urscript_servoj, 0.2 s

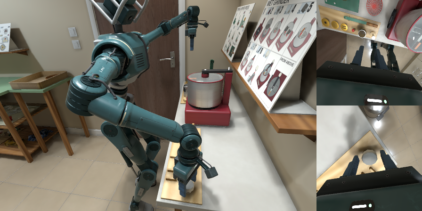R joints 67 87 -98 95 -95 60 -137, 340 -516 36, 0 0 -100, -55 -83 0, 62. L joints 113 52 -88 103 -71 107 -133, 420 246 375, -2 1 -100, -12 -99 -1, 32. Torso joints 437. Base. Camera 306 -905 551, -11 88 -45, 99 8 -7
servoj([1.1751, 1.5194, -1.7048, 1.6620, -1.6509, 1.0474, -2.3883]) # right
rq_move(112) # right
servoj([1.9743, 0.9163, -1.5374, 1.7975, -1.2337, 1.8690, -2.3260]) # left
rq_move(181) # left
set_torso([0.437])
set_base([0.000, 0.000, 0.0000])

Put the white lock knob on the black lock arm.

servoj([1.1762, 1.5205, -1.7041, 1.6628, -1.6507, 1.0489, -2.3889]) # right
rq_move(205) # right
